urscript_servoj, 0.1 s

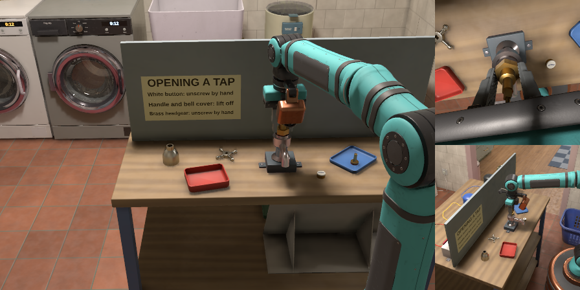R joints 8 -5 103 0 82 -167, 596 -76 981, 0 0 -100, -35 -94 0, 33. Camera -412 582 1646, 78 -35 -52, -42 -91 -2
servoj([0.1406, -0.0946, 1.8011, -0.0011, 1.4326, -2.9212])
rq_move(179)

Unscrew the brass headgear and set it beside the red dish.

rq_move(121)
